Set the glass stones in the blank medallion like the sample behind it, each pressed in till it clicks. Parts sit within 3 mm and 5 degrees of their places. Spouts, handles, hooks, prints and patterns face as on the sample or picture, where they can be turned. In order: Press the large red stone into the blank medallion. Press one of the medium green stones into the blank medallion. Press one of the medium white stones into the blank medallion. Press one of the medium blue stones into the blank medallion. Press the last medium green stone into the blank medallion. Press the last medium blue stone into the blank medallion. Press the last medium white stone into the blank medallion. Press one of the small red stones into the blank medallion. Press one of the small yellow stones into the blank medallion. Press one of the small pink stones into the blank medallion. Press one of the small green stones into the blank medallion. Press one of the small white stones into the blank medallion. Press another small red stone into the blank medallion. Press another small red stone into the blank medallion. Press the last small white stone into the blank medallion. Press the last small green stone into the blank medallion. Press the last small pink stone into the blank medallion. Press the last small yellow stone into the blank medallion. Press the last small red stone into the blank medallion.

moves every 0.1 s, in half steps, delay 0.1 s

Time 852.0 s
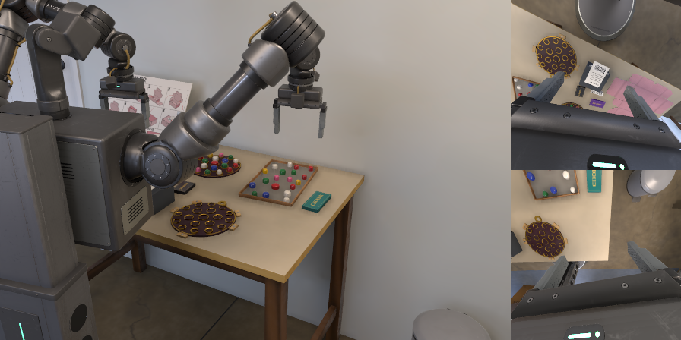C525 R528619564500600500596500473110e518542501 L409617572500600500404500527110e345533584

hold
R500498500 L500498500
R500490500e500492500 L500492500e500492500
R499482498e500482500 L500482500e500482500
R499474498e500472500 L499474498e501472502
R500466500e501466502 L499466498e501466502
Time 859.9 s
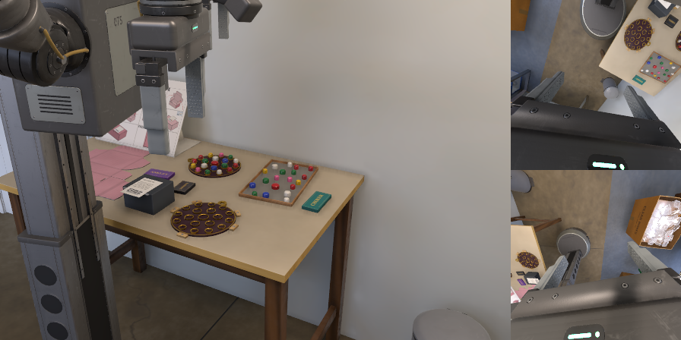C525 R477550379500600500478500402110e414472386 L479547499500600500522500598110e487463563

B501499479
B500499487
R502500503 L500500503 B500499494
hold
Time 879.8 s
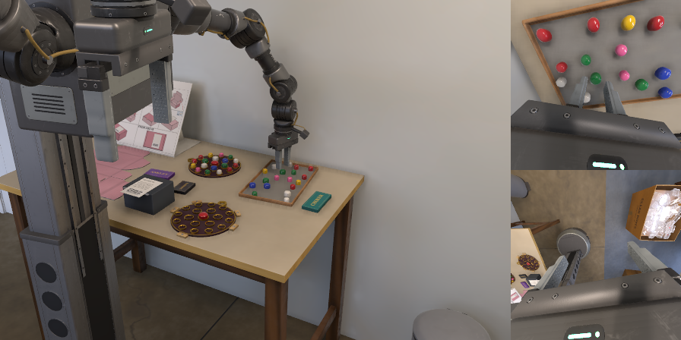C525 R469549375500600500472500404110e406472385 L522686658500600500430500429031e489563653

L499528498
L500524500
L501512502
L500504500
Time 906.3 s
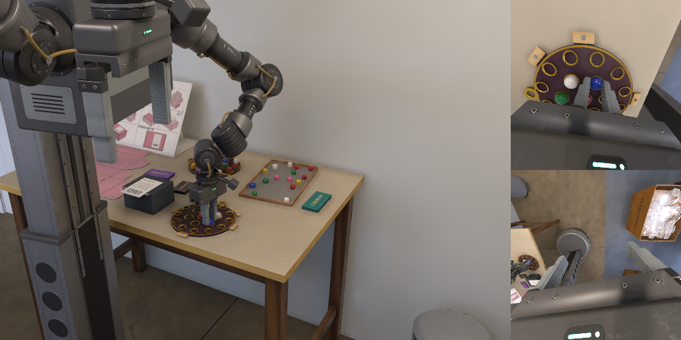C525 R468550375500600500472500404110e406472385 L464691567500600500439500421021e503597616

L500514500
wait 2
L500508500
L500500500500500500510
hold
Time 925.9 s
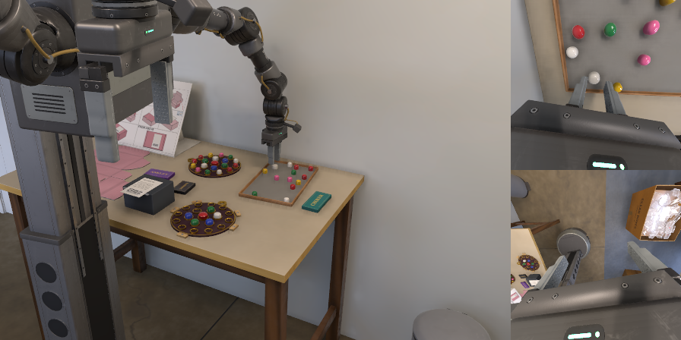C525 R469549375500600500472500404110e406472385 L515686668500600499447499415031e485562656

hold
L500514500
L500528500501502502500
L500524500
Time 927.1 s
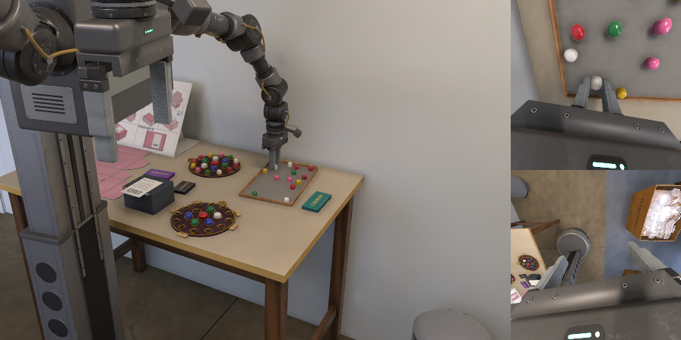C525 R469550375500600500472500404110e406472385 L515691669499600500447500416021e487567653

hold
L500476500
L495456494
L474460467500500500500
L453476437
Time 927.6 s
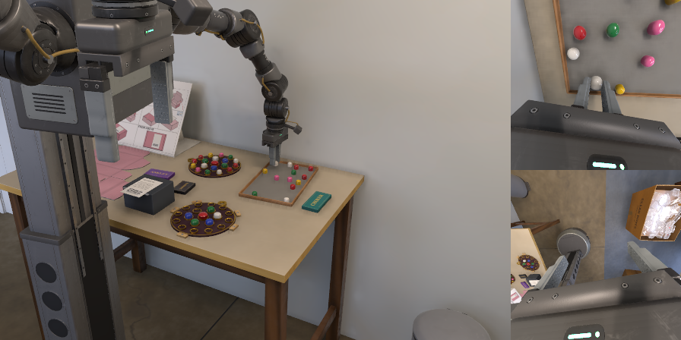C525 R469549375500600500472500404110e406472385 L515686668500600500446500416021e485562656

L440486420
L435492414
L434496412
L436498413
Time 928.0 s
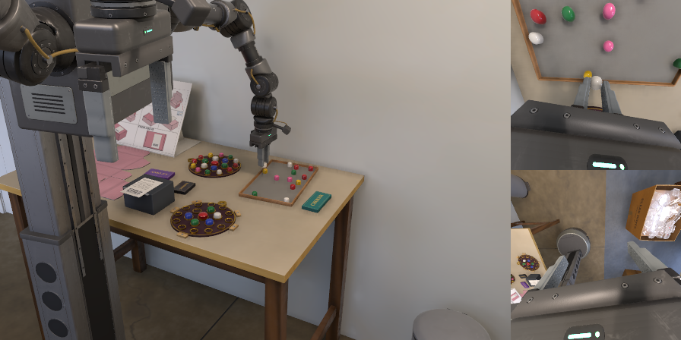C525 R469549375500600500472500404110e406472385 L503683652500600501446501416021e479556661

L435498411
L432500411
L434500412e513518490
L435500411e519526485
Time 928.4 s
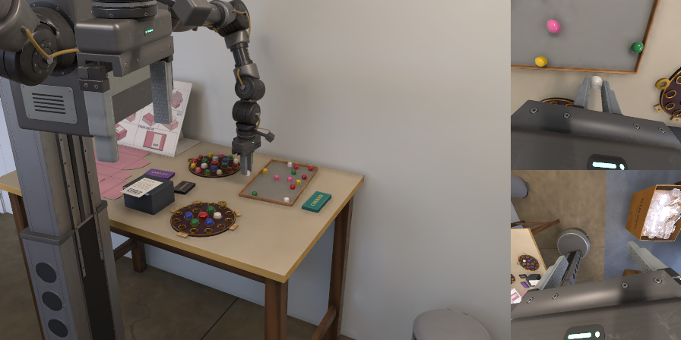C525 R469549375500600500472500404110e406472385 L488682633500600500446500416021e478557661

L435500411e524532481
L434502412
L434504412
L434504412
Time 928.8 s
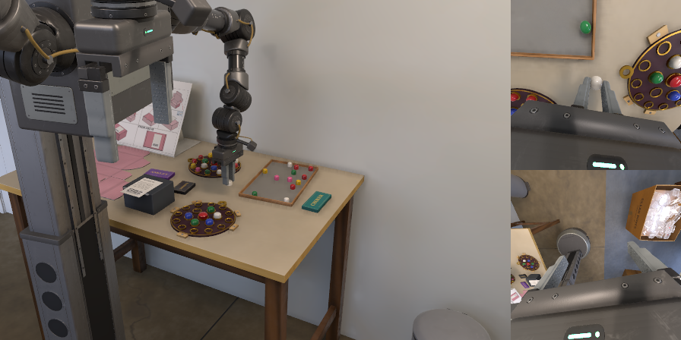C525 R469550375500600500472500404110e406472385 L474682614500600500447500416021e482564657

L434504412
L435506414
L443508425
L456508441e516560449
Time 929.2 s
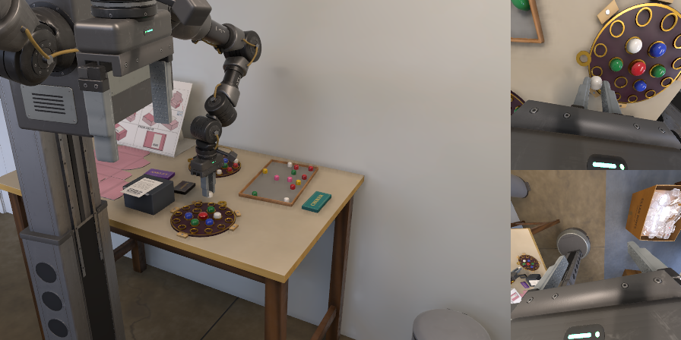C525 R469549375500600500472500404110e406472385 L459683595500600500446500416021e487579648

L470506462e512540463
L484504480e507522479
L494502492
hold
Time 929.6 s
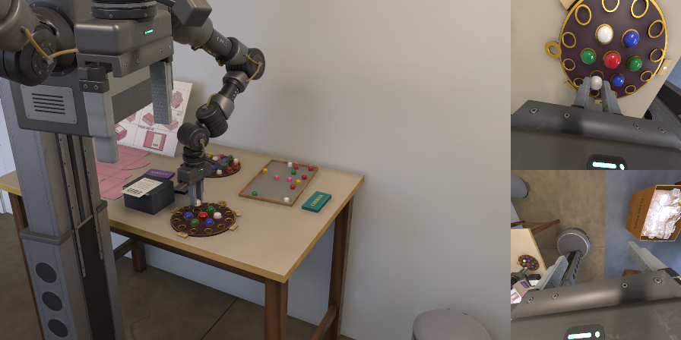C525 R469550375500600500472500404110e406472385 L452685586500600500446500416021e490589640

hold
hold
L502516499
L500532500
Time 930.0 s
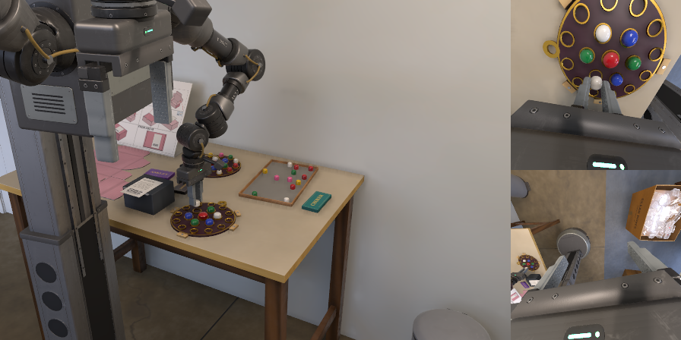C525 R469549375500600500472500404110e406472385 L452685586500600500446500416021e490589639

L500530500
L501522502
L500518500
L500516500
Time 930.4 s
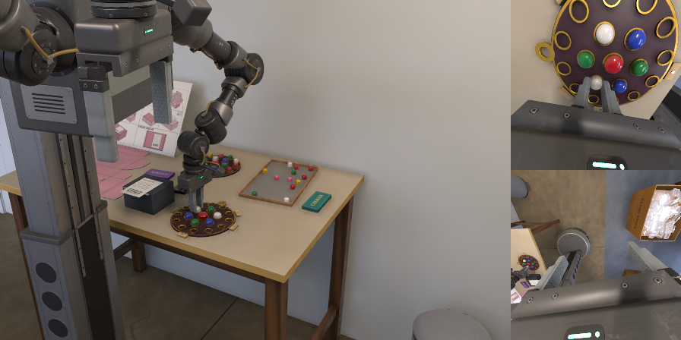C525 R469549375500600500472500404110e406472385 L452691586500600500446500416021e489592638

hold
L500516500
hold
hold
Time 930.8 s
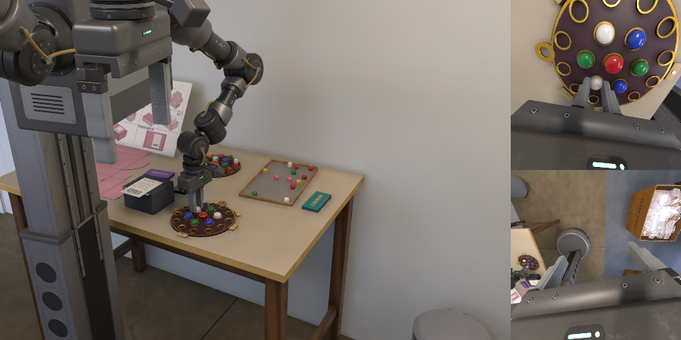C525 R468550374500600500472500404110e406472385 L452691586500600500446500416021e488592638

L500508500
L500500500500500500510
hold
hold
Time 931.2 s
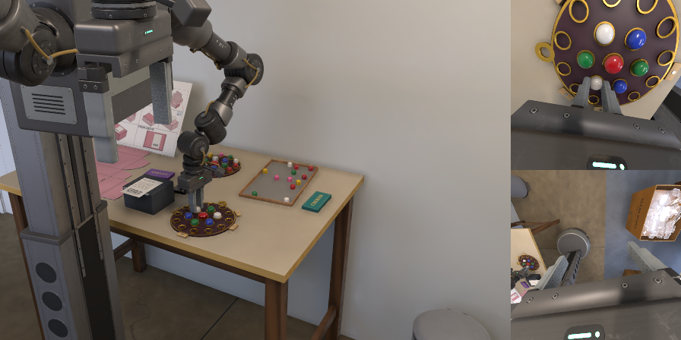C525 R469550375500600500472500404110e406472385 L452691586500600500446500416029e488592638

L497498500
hold
hold
hold
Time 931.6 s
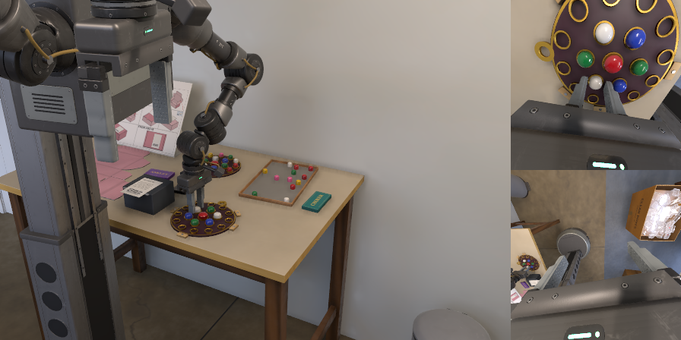C525 R469549375500600500472500404110e406472385 L452691585500600500446500416031e488592638

L501482502
L507466505500500500495
L531472524
L557484547
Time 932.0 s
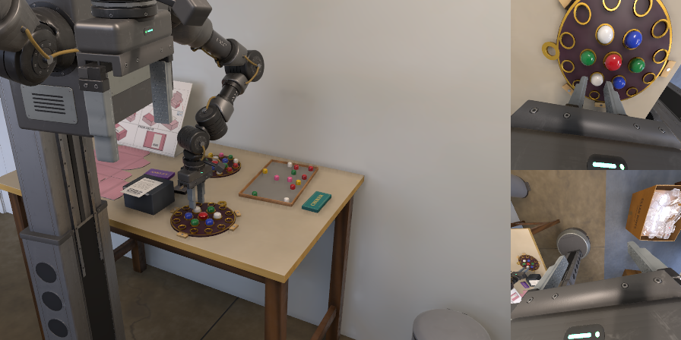C525 R469549375500600500472500404110e406472385 L453686587500600500446500416031e489590639

L572490563
L580494569e499428541
L583496570e497434535
L584496569e491444530
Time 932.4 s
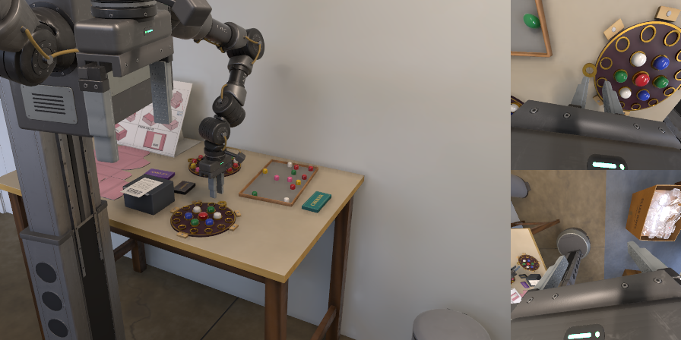C525 R469549375500600500472500404110e406472385 L470684600500600500446500416026e489576648

L582496568e490450526
L582498568
L582500568
L583500570
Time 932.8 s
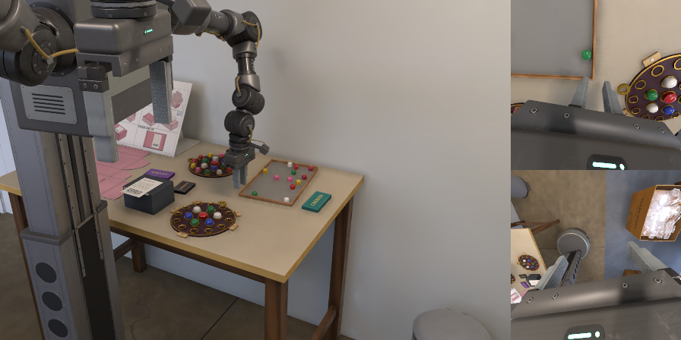C525 R469549375500600500472500404110e406472385 L488684615500600500446500416026e487564654

L582500568
L583500567
L582500568
L582500568
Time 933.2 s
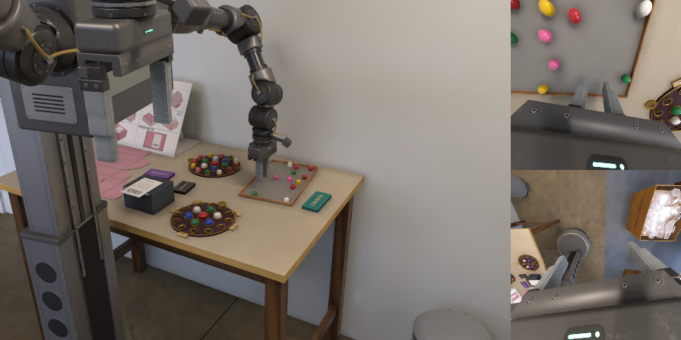C525 R469549375500600500472500404110e406472385 L506684630500600500446500416026e487560655

L580502567
L582502565
L583502570e535512473
L583504570
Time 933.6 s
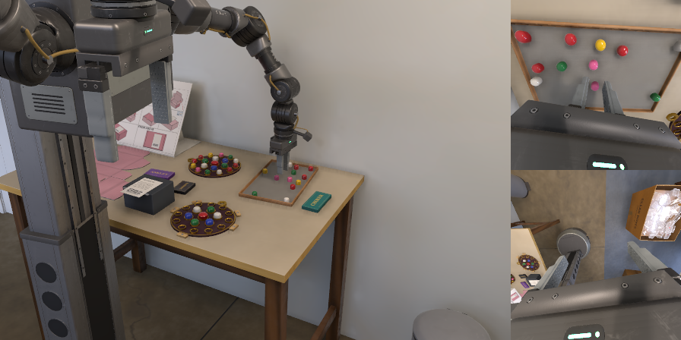C525 R469549375500600500472500404110e406472385 L524684645500600500446500416026e490561653

L582504568
L579506568
L569506558
L554508546
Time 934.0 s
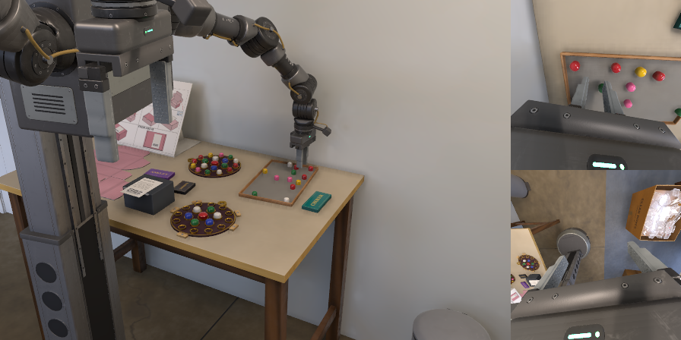C525 R469549375500600500472500404110e406472385 L541685659500600500446499416026e500568643

L535506531
L520504515
L507502509
hold
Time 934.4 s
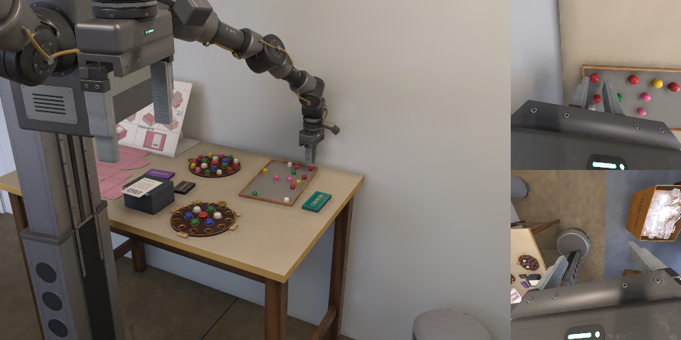C525 R469550375500600500472500404110e406472385 L548686664500600500446500416026e505579632

hold
hold
L500514503
L500526503
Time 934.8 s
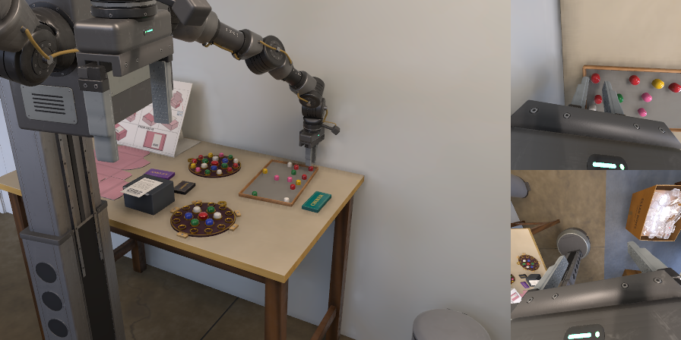C525 R469549375500600500472500404110e406472385 L548687665500600500446500416026e505580631

L499522498
L502512499
hold
hold
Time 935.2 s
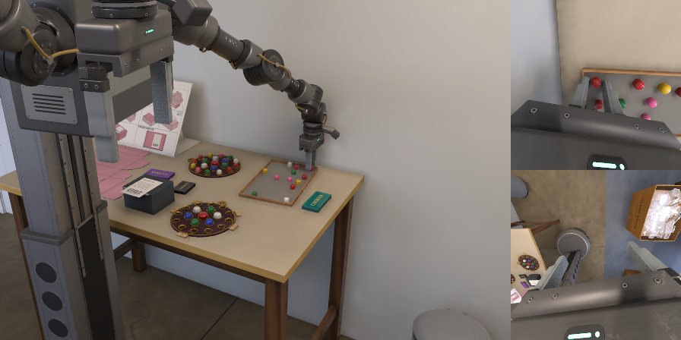C525 R469550375500600500472500404110e406472385 L548691665500600500446500416026e504588626

hold
L498500501500500500474
hold
hold
hold
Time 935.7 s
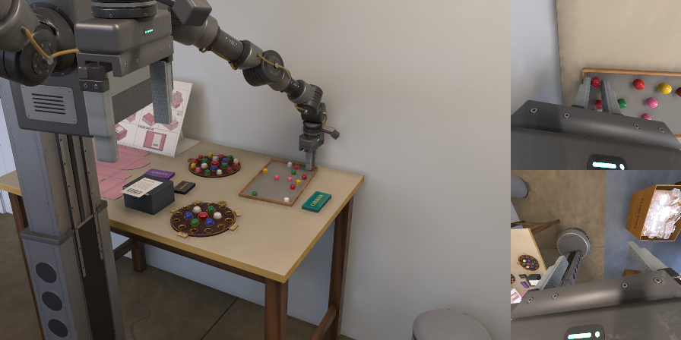C525 R469550375500600500472500404110e406472385 L548691665500600500446500416017e504588625

hold
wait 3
L498478501
L495458497500498500500
L476460476
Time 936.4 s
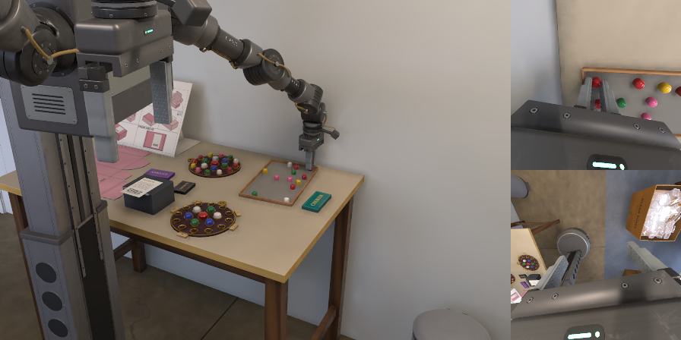C525 R469550375500600500472500404110e406472385 L548690665500600501446501416016e504585627

L455476456
L444484442e448446574
L434488432
L429492429498502501500
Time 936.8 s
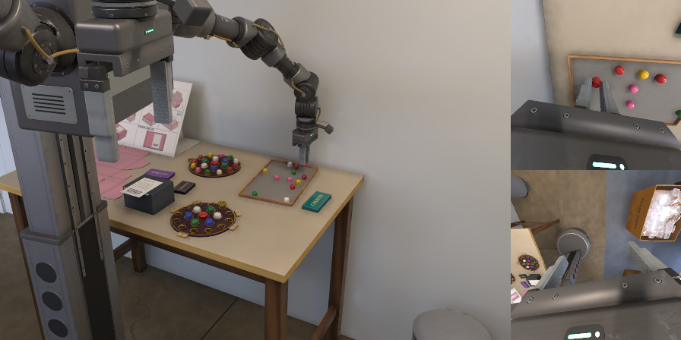C525 R469549375500600500472500404110e406472385 L540683657500600501447501415016e497569645

L426496426
L429498426
L428500427
L426500428
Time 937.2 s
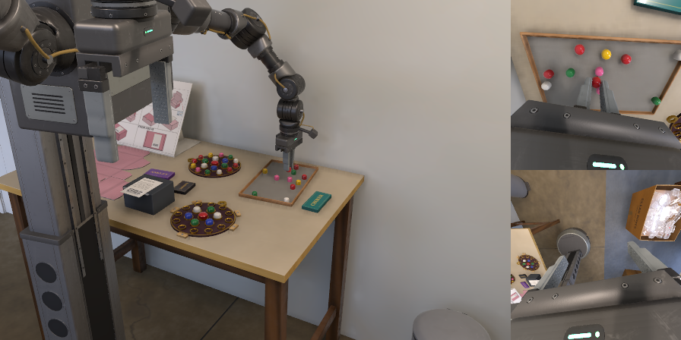C525 R469550375500600500472500404110e406472385 L525682642500600501446501416016e489563653

L426500428
L426500428
L427500430
L427502430
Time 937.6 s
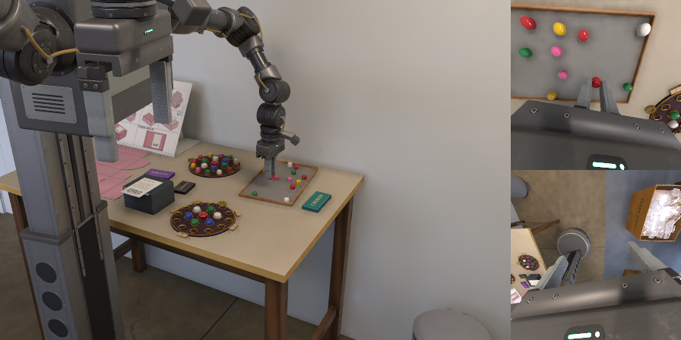C525 R469549375500600500472500404110e406472385 L508682627500600501446501416016e485562656

L427504430
L430502430e510522487
L428504427e515528483
L429504429e515536478
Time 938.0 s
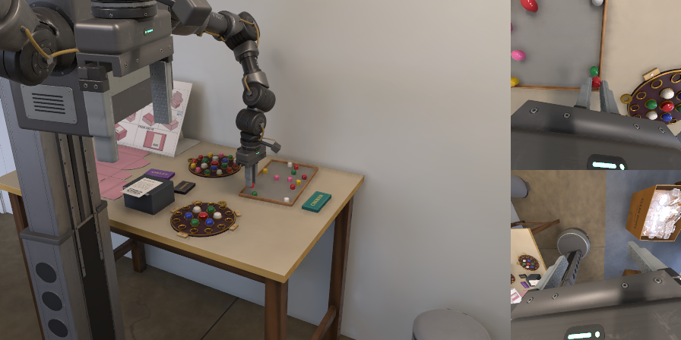C525 R469549375500600500472500404110e406472385 L492682611500600500446500416016e486566654

L428506432
L436506438
L446508448
L463506466
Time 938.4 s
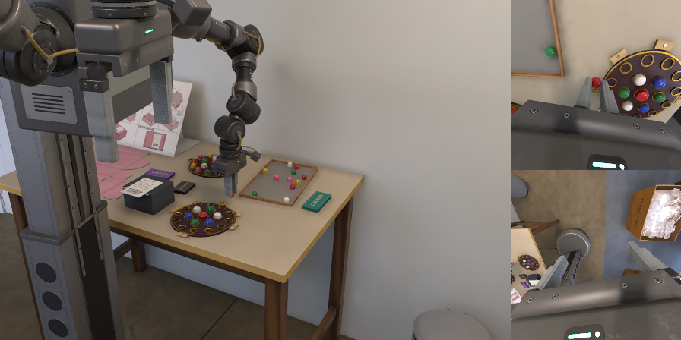C525 R469550375500600500472500404110e406472385 L477683597500600500446500416016e488576649

L478504479
L490504490
L498502497
hold
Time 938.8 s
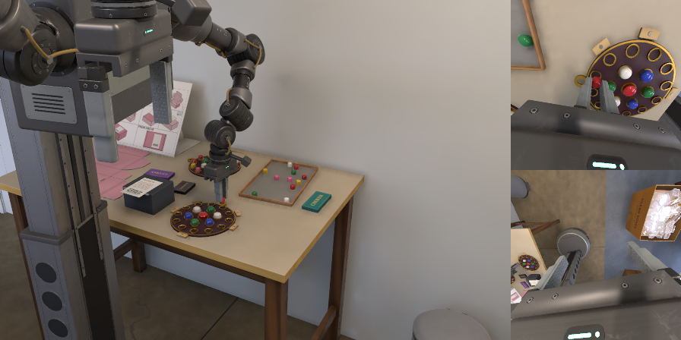C525 R469550375500600500472500404110e406472385 L472685591500600500446500416016e489581645

hold
L501516502
L501530502
L500530500
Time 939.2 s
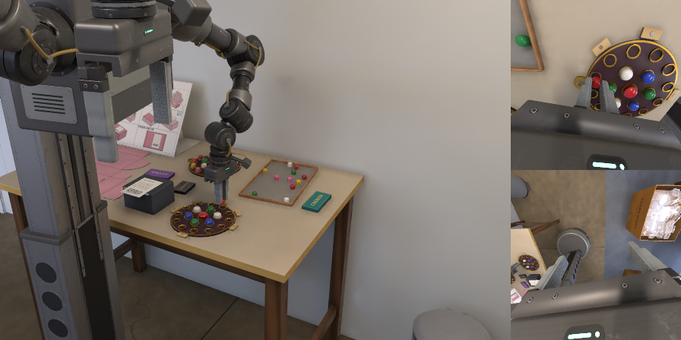C525 R469550375500600500472500404110e406472385 L472687591500600500446500416016e489581645

L500524500
L500518500
L498516501
hold
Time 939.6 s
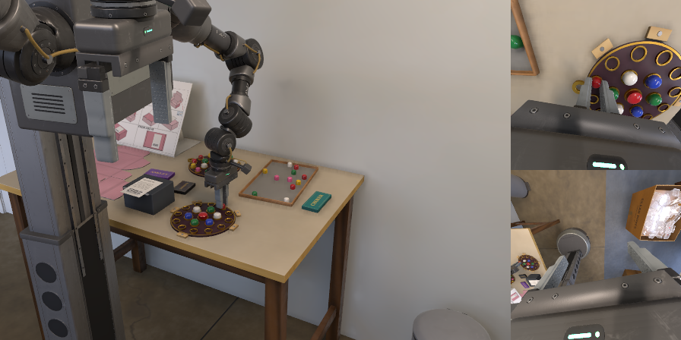C525 R468549375500600500472500404110e406472385 L472690591500600500446500416016e488584644

hold
hold
L498508501
L498502501500500500510
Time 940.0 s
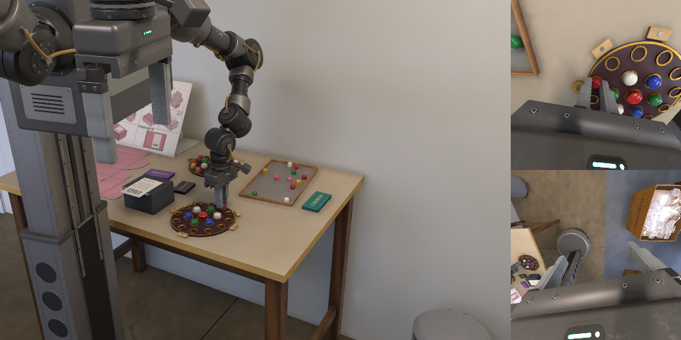C525 R468550374500600500472500404110e406472385 L472690591500600500446500416016e488584644

L498500501
hold
L499498498
hold
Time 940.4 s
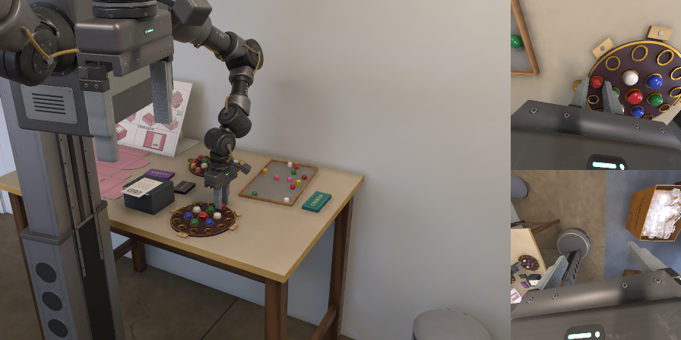C525 R469549375500600500472500404110e406472385 L472691592500600500446500416026e488584644

hold
hold
hold
L501484502
L507470505
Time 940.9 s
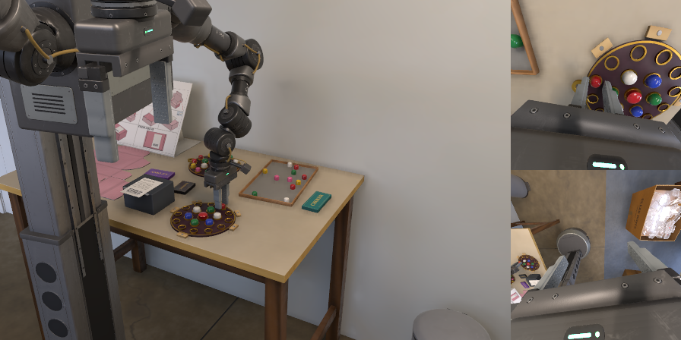C525 R469549375500600500472500404110e406472385 L472690591500600500446500416026e488584644

L533472522
L559480543
L577488556
L585494560
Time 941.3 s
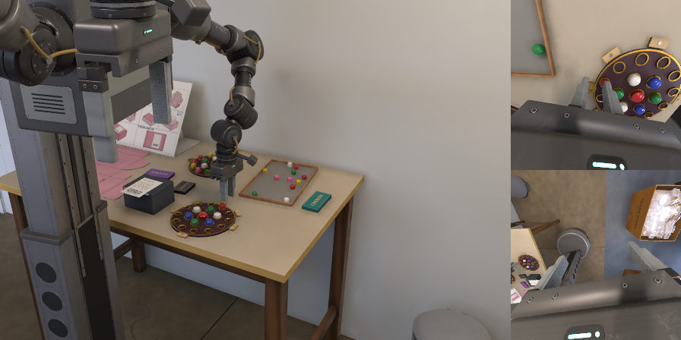C525 R469550375500600500472500404110e406472385 L478685596500600500446501416026e488577648

L587496562
L587498562e506466511
L587498562
L588500560
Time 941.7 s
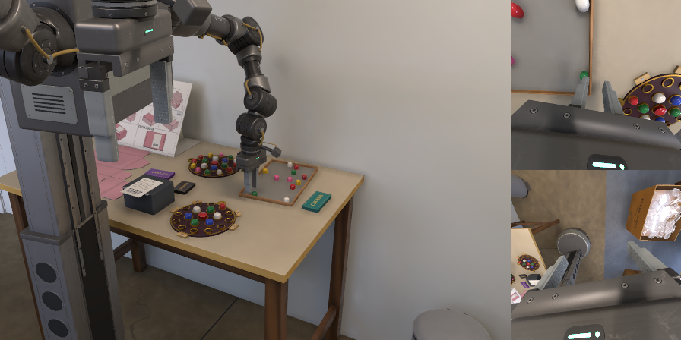C525 R469549375500600500472500404110e406472385 L497684609500600500446500416026e488568652

L585502560
L585504563
L587504562
L583506560500500500500
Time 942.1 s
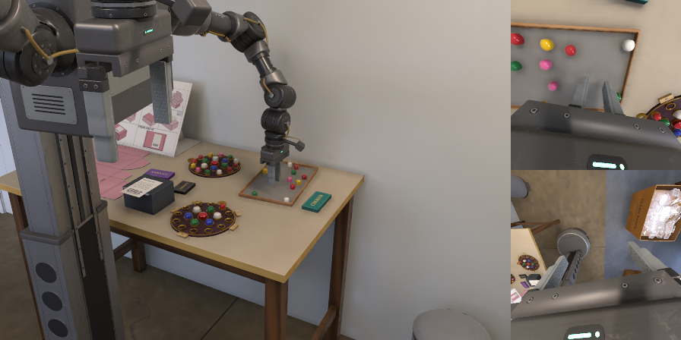C525 R469549375500600500472500404110e406472385 L516684623500600500446500416026e491566651

L572508550
L557508540
L538506526
L520504515
